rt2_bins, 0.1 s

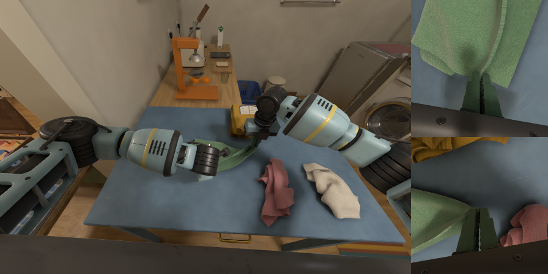R 560 -179 880, 0 -1 -100, 3 -100 1, 5. L 477 44 832, 45 14 -88, -84 -25 -47, 2. Base. Head 3 48. Camera 183 4 1332, 67 3 -74, 5 -100 0

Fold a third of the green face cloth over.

0 128 128 128 128 128 128 240 130 129 133 128 128 128 255 128 128 128 128 128
